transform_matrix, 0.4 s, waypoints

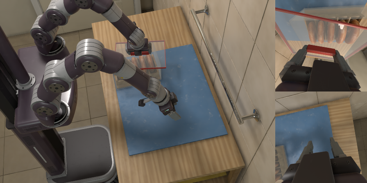R 551 -246 190, 42 0 -91, 1 -100 0, 60. L 467 129 172, 9 41 -91, -98 19 -1, 89. Base. Camera 365 -935 1392, 3 56 -83, 98 -17 -8
right matrix: 0.907 0.013 0.421 0.551 0.013 -1.000 0.002 -0.246 0.421 0.004 -0.907 0.190; gripper: 0.060
left matrix: -0.165 -0.982 0.089 0.467 -0.892 0.187 0.412 0.129 -0.421 -0.012 -0.907 0.172; gripper: 0.089
base: 0.000 0.000 0.000

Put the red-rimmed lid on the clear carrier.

right matrix: 0.907 0.013 0.421 0.551 0.013 -1.000 0.001 -0.246 0.421 0.004 -0.907 0.190
left matrix: 0.010 -1.000 0.009 0.439 -0.906 -0.005 0.424 0.130 -0.424 -0.013 -0.905 0.162; gripper: 0.079
